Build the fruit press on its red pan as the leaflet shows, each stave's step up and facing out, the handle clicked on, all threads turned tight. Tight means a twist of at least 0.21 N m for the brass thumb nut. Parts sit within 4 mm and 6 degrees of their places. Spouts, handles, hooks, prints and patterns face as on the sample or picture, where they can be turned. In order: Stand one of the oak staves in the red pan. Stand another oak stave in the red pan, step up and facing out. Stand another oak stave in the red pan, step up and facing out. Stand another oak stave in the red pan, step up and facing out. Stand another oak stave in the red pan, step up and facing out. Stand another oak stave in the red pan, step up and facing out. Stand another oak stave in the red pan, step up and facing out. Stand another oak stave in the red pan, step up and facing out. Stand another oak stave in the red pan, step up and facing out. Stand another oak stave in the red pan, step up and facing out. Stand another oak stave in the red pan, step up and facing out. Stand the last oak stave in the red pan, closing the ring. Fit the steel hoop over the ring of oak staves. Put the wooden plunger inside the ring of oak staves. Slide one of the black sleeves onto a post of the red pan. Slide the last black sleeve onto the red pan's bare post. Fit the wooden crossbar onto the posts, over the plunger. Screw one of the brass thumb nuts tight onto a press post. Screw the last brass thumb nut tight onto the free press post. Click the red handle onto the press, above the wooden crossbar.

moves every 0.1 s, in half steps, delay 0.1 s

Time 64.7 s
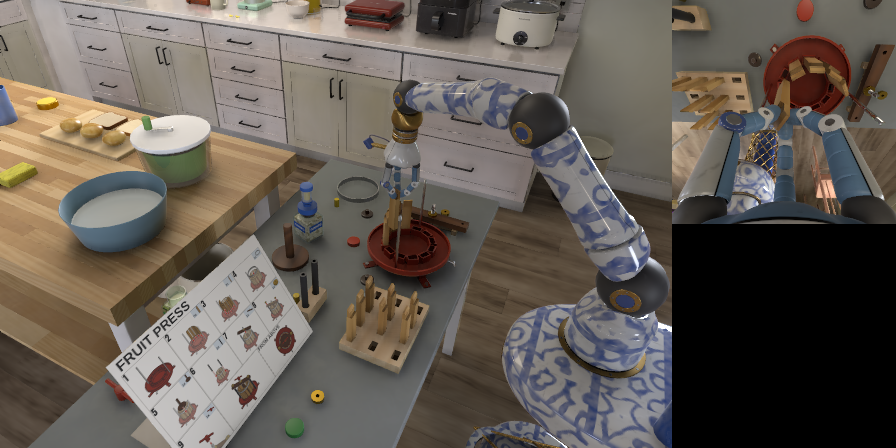C537 R539673505497600498584504554003t500487646i506506644m494506644e587592441

R500568498
R500544500
R500520500
R500506500
hold
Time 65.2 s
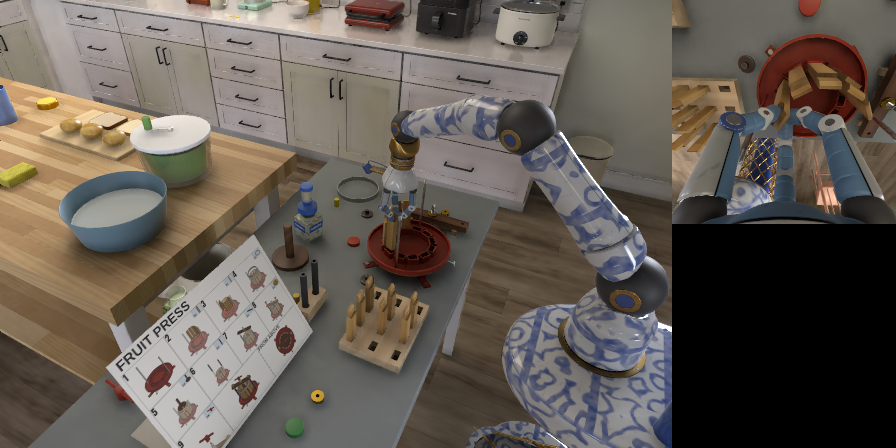C537 R539689505497600498584504554003t500487646i506506644m494506644e584595443

hold
R500500500500502500500
hold
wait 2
R500500500
R500504500
